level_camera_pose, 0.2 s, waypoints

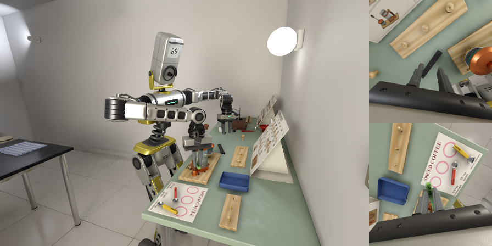R 38 364 696, 0 100 1, -98 0 -21, 11. L 257 372 1131, 0 100 0, -94 0 -33, 35. Base. Camera 1314, -1 26 97, 100 5 0
R510591424500600501402500479011 L564593533500600500406500467035 B500500500

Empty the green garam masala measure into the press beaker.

R508603418500600501401500514009
